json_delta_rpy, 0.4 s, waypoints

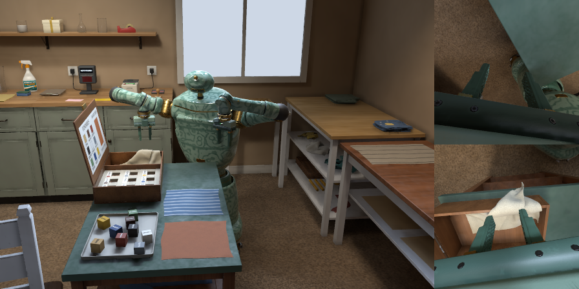R 464 -186 156, 1 0 -100, -62 78 -1, 41. L 439 273 190, -1 0 -100, -25 -97 0, 56. Base. Camera 2139 1004 834, -86 -39 -33, -42 91 1

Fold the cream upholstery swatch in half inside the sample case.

{"right": {"position": {"x": 35.4, "y": -7.9, "z": 8.4}, "rotation": {"roll": -0.7, "pitch": -0.3, "yaw": 16.4}}, "left": {"position": {"x": 11.4, "y": -61.1, "z": -2.2}, "rotation": {"roll": -0.3, "pitch": -0.1, "yaw": -9.4}, "grip": 0.44}, "base": {"forward": 0.0, "left": 0.1, "turn_left": 0.0}}
